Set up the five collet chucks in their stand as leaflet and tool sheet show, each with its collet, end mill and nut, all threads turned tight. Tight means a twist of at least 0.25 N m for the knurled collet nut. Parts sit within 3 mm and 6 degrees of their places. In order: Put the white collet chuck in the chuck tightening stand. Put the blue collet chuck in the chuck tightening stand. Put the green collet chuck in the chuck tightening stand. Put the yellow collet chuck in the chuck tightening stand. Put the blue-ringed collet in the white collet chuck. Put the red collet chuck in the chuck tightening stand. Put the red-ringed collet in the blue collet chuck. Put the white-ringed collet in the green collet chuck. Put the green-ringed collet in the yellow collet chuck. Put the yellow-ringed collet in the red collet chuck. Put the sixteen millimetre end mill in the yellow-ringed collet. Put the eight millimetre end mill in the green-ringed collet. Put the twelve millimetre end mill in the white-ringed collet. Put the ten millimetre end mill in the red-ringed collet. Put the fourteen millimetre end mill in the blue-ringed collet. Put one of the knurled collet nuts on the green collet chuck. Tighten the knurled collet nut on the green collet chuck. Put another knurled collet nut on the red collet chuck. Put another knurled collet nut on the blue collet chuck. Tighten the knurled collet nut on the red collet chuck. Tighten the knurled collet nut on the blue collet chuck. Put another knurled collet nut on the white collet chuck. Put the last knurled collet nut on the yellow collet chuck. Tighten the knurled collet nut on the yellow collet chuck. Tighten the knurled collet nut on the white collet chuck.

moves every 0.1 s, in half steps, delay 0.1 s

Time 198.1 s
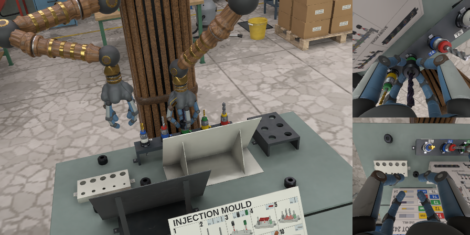C532 R421694553500600500585500448058t500461679i539500679m500539679r461500679e322598576 L483731594500600500402500479042t500531678i531500678m500470677r470500677e545583562

L500496502500564500500t500496498i492501497m500505498r506500498
Lt500501500i501500500m500500499r500501500e488492501
L500496502500506500500t500501500m500499500r499500500
L500498502500498500500t500502500i502501500m500499500r499500500
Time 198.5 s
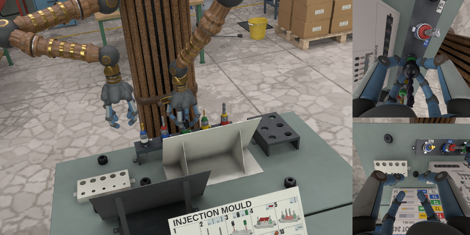C532 R421694553500600500585500448058t500461679i539500679m500539679r461500679e322598576 L483731594500600500403500526044t500532678i532499679m500469677r469500678e537577562

L500498502500464500500t500502500i502501500m500499500r498500500
L500498502500420500500t500503500i503500500m501497500r497500500
L503500503500396502500r497500499
L505500503499392502500m500498499r499500499
